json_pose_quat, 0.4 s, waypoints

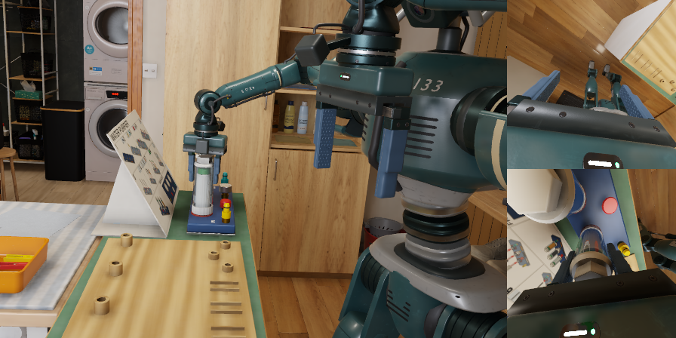R 245 -578 136, 0 0 -100, -83 56 0, 56. L 362 207 374, 0 0 -100, 0 -100 0, 110. Base. Camera 713 658 515, -43 -87 -25, -90 43 7
{"right": {"position": [0.245, -0.578, 0.136], "rotation": [0.000, 0.471, -0.882, 0.001], "gripper": 0.056}, "left": {"position": [0.362, 0.207, 0.374], "rotation": [0.000, 1.000, 0.001, 0.000], "gripper": 0.110}, "base": [0.000, 0.000, 0.000]}

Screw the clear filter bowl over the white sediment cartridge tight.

{"right": {"position": [0.245, -0.578, 0.135], "rotation": [-0.001, 0.029, -1.000, 0.005], "gripper": 0.053}}
